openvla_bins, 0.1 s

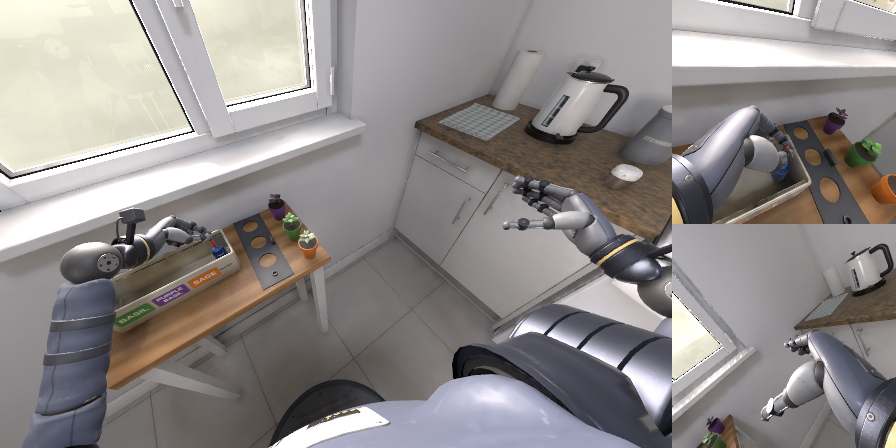R 350 -42 434, -80 -23 56, 51 -76 41, 96, tips 15 -12 123, 21 106 124, 4 106 125, -13 107 122, -28 104 102. L -343 28 590, 61 19 77, 52 63 -57, 0, tips 15 -37 124, 17 -53 126, 6 -45 63, -10 -43 56, -22 -42 51. Base. Camera 590, 0 -67 -75

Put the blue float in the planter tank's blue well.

128 128 128 128 128 128 255 128 128 128 128 128 128 128 128 128 128 128 128 128 128 128 128 131 132 128 128 128 0 128 128 128 128 128 128 128 128 128 128 128 128 128 128 128 128 128 128
